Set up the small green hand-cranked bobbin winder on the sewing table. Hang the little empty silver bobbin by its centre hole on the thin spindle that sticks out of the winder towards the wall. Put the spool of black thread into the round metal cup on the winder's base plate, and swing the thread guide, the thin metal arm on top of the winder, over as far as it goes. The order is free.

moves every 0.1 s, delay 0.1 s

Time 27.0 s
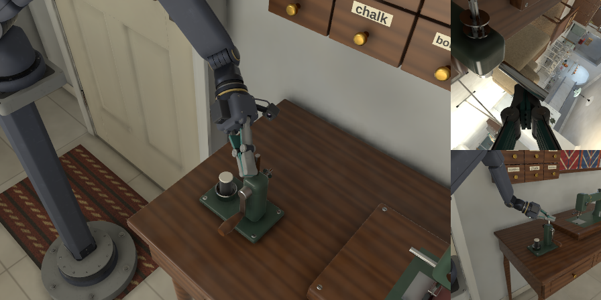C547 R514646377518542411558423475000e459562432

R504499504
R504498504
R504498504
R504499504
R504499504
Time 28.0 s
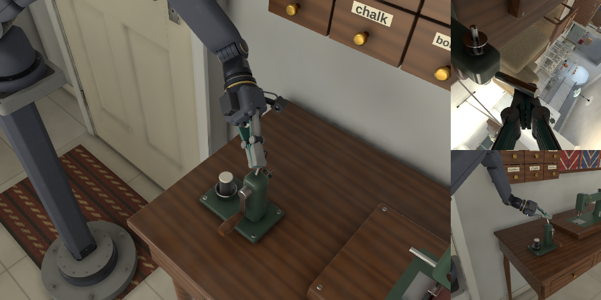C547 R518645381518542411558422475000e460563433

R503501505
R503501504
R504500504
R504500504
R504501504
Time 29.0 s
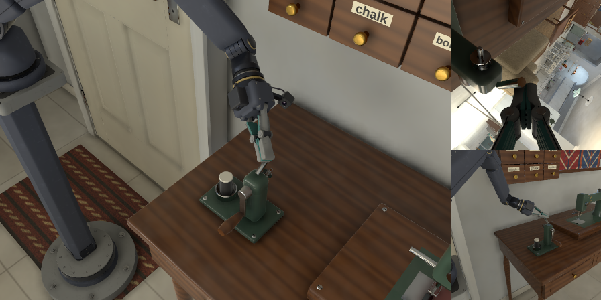C547 R522646385518542411558423475000e462566435

R500500500
hold
hold
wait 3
R499499500
R497493499
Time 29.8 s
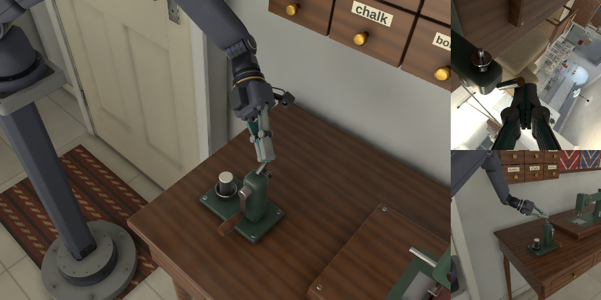C547 R522646386518542411558423475000e462566435

R493485497500500500525
R487477497
R481470499500501500540
R479467501500501500540
R480468502500500500540
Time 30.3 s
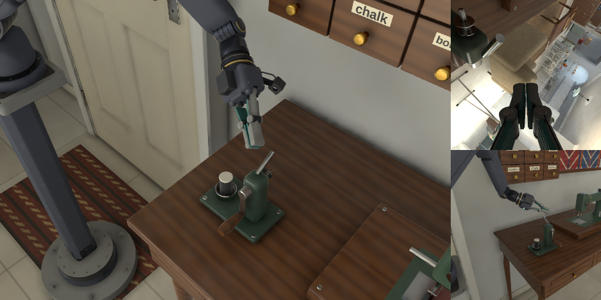C547 R515634385518542411558422475004e456557435

R484474502500500500540
R490482501499501500540
R495491500499501500540
R499498500500500500536
hold
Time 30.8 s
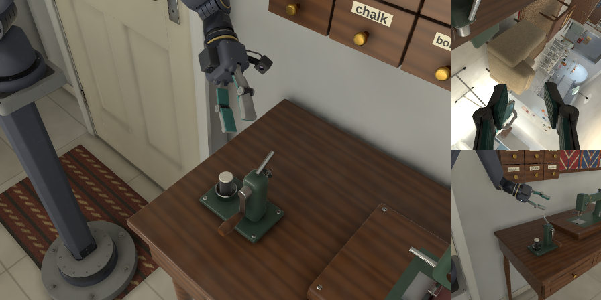C547 R509624386518542411558422475047e447546436

hold
hold
hold
hold
hold
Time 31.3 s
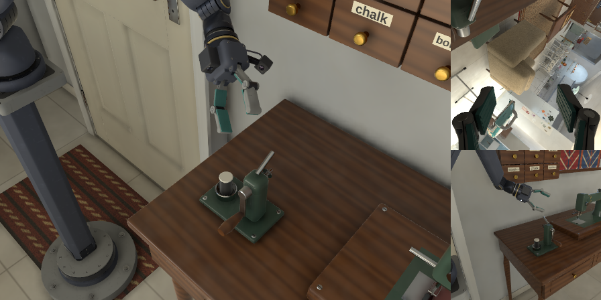C547 R509624386518542411558422475070e447546435

hold
hold
hold
hold
hold
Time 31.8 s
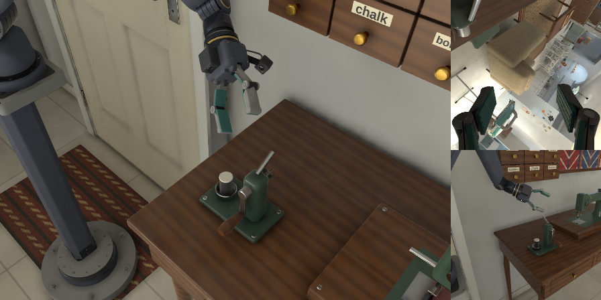C547 R509624386518542411558422475070e447546435

done
